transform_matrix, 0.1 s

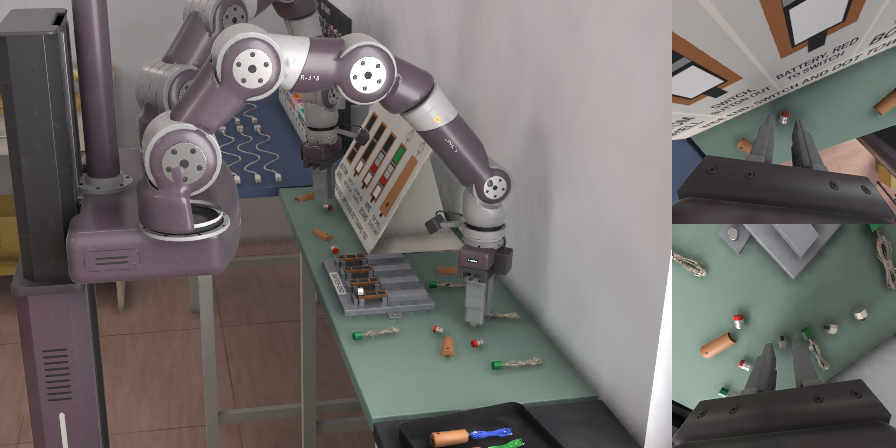R 523 -172 27, -1 0 -100, 59 81 0, 25. L 374 414 33, 4 0 -100, -57 -82 -2, 26. Base. Camera 34 -1517 722, 17 92 -36, 98 -18 0
right matrix: -0.807 0.591 -0.005 0.523 0.591 0.807 -0.002 -0.172 0.003 -0.005 -1.000 0.027; gripper: 0.025
left matrix: 0.818 -0.574 0.039 0.374 -0.574 -0.819 -0.004 0.414 0.034 -0.019 -0.999 0.033; gripper: 0.026
base: 0.000 0.000 0.000

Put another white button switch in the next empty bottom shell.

right matrix: -0.805 0.594 -0.004 0.523 0.594 0.805 -0.002 -0.173 0.002 -0.004 -1.000 0.020
left matrix: 0.818 -0.573 0.039 0.374 -0.574 -0.819 -0.003 0.414 0.034 -0.019 -0.999 0.033
